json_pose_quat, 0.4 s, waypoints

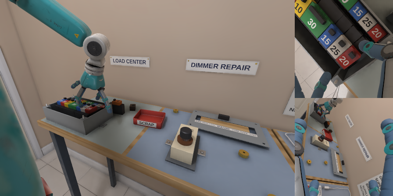R 402 -236 1166, 3 100 -7, 100 -3 5, 126, tips 0 -73 123, 72 0 123, 0 72 123, -72 0 123. L 279 562 954, -14 34 -93, 93 38 0, 63, tips 0 38 123, 96 0 108, 0 -38 123, -97 0 107. Base. Head 48 22. Camera 138 69 1151, 62 69 -37, 74 -67 0
{"right": {"position": [0.402, -0.236, 1.166], "rotation": [0.463, -0.514, -0.520, -0.501], "gripper": 0.126, "thumb": [0.000, -0.073, 0.123], "index": [0.072, 0.000, 0.123], "middle": [0.000, 0.072, 0.123], "ring": [-0.072, 0.000, 0.123]}, "left": {"position": [0.279, 0.562, 0.954], "rotation": [0.156, -0.548, -0.815, -0.105], "gripper": 0.063, "thumb": [0.000, 0.038, 0.123], "index": [0.096, 0.000, 0.108], "middle": [0.000, -0.038, 0.123], "ring": [-0.097, 0.000, 0.107]}, "base": [0.000, 0.000, 0.000], "head": [0.839, 0.382]}

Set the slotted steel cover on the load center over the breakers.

{"left": {"position": [0.279, 0.562, 0.991], "rotation": [0.157, -0.548, -0.815, -0.104], "thumb": [0.000, 0.038, 0.122], "index": [0.098, 0.000, 0.106], "middle": [0.000, -0.039, 0.122]}}
